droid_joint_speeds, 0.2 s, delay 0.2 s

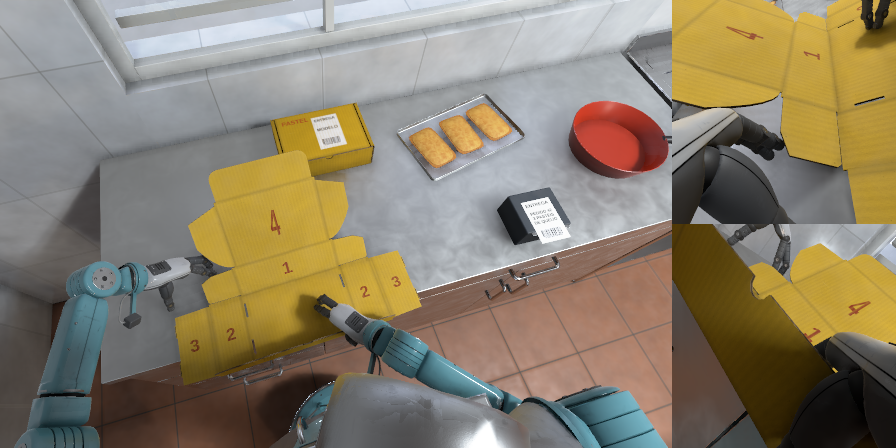R joints -7 18 -43 123 -6 -54 19, 314 -19 901, 18 16 -97, 83 51 24, 96, tips 16 -7 123, 21 106 124, 4 108 125. L joints 36 45 -34 76 86 -69 -48, 475 292 931, -14 -9 -99, -54 84 0, 96, tips 16 12 123, 22 -106 124, 4 -106 125. Torso joints 418. Base. Camera 147 39 1777, 43 -13 -89, -26 -97 1

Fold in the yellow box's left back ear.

[0.00, 0.00, 0.00, 0.00, 0.00, 0.00, 0.00, 0.12, 0.000, 0.000, 0.000, 0.000, 0.000, 0.000, 0.003, -0.005, -0.005, -0.31, 0.18, -0.04, 0.67, -0.09, 0.11, -0.21, 0.00, 0.000, 0.000, 0.000, 0.000, 0.000, 0.000, 0.000, 0.000, 0.000, 0.000, 0.000, 0.000, 0.00]
